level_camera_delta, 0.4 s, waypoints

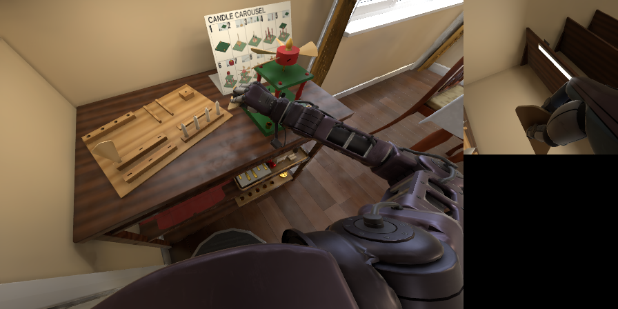R 10 295 377, -63 47 63, -61 -79 -2, 0, tips 13 32 105, 18 44 106, 3 44 105, -10 40 103, -23 39 91. Base. Camera 484, 0 84 54, 100 0 0

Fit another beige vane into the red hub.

R661462547510505493500t500509498i500496498m500500500r500498499l500500500
